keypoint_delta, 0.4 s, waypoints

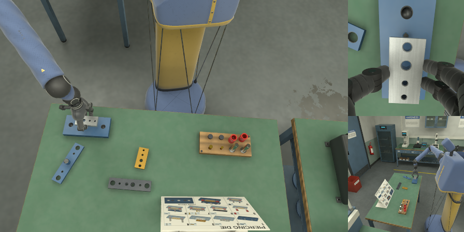R -359 1223 502, 0 100 0, 6 0 100, 46, tips 0 -35 176, 15 33 177, -15 33 177. Base. Camera 1323, 7 91 40, 100 -7 0

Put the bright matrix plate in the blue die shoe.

R493507499501500518498500488t500526491i500479494m500480494 B500500500
